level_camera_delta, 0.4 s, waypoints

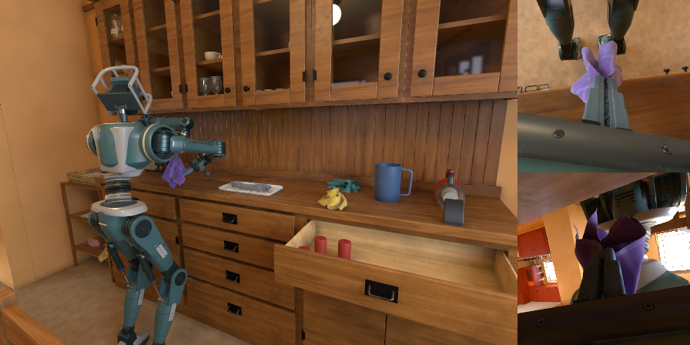R -462 331 1660, -69 41 -59, 66 3 -75, 3. L -493 214 1631, -35 88 -31, -66 0 75, 2. Base. Camera 599, -1 20 98, 100 3 0

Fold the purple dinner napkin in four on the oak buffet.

R500500500500500500506 L500500500500500500498 B500500500
